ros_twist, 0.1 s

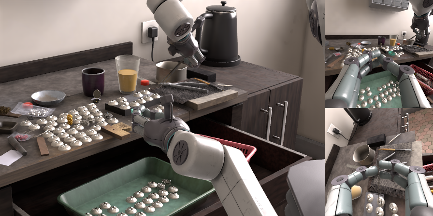R 398 -630 127, -17 -77 -61, -76 50 -42, 0, tips 0 -10 130, 12 7 131, -12 7 131. L 496 -233 106, 44 -90 -2, -90 -44 0, 0, tips 0 5 145, 12 -5 146, -12 -4 146. Camera 441 863 540, 2 -93 -36, -100 -3 2

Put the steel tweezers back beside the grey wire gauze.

right_twist: {linear: {x: -0.115, y: 0.050, z: -0.069}, angular: {x: -0.58, y: -0.90, z: -0.57}}
right_gripper: {position: 0.000}
right_thumb: {thumb_x: 0.000, thumb_y: 0.000, thumb_z: 0.000}
right_index: {index_x: 0.000, index_y: 0.000, index_z: 0.000}
right_middle: {middle_x: 0.000, middle_y: 0.000, middle_z: 0.000}
left_twist: {linear: {x: 0.000, y: 0.000, z: 0.000}, angular: {x: 0.00, y: 0.00, z: 0.00}}
left_gripper: {position: 0.000}
left_thumb: {thumb_x: 0.000, thumb_y: 0.000, thumb_z: 0.000}
left_index: {index_x: 0.000, index_y: 0.000, index_z: 0.000}
left_middle: {middle_x: 0.000, middle_y: 0.000, middle_z: 0.000}
